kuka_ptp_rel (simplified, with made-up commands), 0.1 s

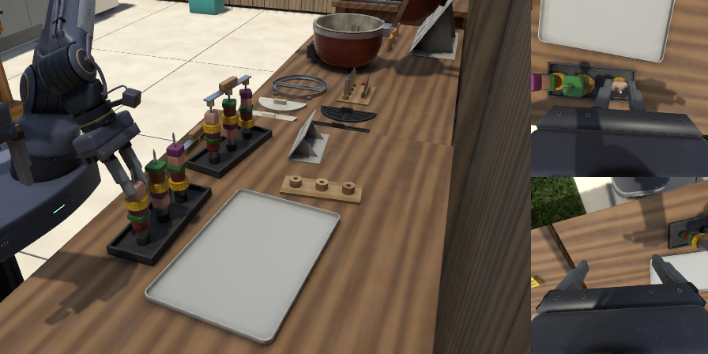R joints -10 12 7 90 -21 85 20, 421 -201 252, 0 0 -100, 0 100 0, 110. L joints -25 25 15 110 -53 52 -102, 445 41 143, 41 6 -91, 15 -99 0, 27. Torso joints 458. Base. Camera 1011 -494 627, -41 74 -54, 88 48 0

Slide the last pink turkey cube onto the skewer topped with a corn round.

L: PTP_REL {A1 -0.18, A2 -0.01, A3 -0.08, A4 0.13, A5 -0.29, A6 0.00, A7 0.32}
L: GRIP(24.8)
